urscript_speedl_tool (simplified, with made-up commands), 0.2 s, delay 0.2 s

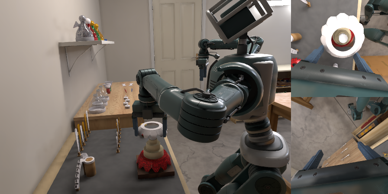R 363 238 1297, 0 100 0, -43 0 -90, 110. L 1 324 685, 0 100 9, 99 1 -17, 93. Base. Camera 1306, -1 26 96, 100 5 0

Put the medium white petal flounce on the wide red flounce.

right: speedl(in_tool([0.000, 0.000, 0.000, 0.00, 0.00, 0.00]), a=5)
right: rq_move(0)
left: speedl(in_tool([-0.005, 0.001, 0.046, 0.00, 0.00, 0.00]), a=5)
left: rq_move(60)
set_base([0.000, 0.000, 0.00])
